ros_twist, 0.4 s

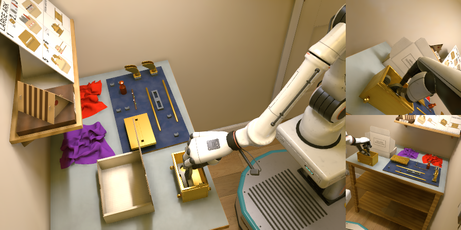R 600 -70 105, 25 -36 -90, 91 -22 34, 0, tips 22 52 177, 23 81 178, 9 64 89, -14 61 80, -31 59 72. Camera 885 507 1136, -25 -61 -76, -89 44 -6

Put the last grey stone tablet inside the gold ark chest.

twist: {linear: {x: 0.002, y: -0.002, z: -0.005}, angular: {x: -0.01, y: 0.09, z: 0.00}}
gripper: {position: 0.000}
thumb: {thumb_x: 0.000, thumb_y: 0.000, thumb_z: 0.000}
index: {index_x: 0.000, index_y: 0.000, index_z: 0.000}
middle: {middle_x: 0.000, middle_y: 0.000, middle_z: 0.000}
ring: {ring_x: 0.000, ring_y: 0.000, ring_z: 0.000}
little: {little_x: 0.000, little_y: 0.000, little_z: 0.000}
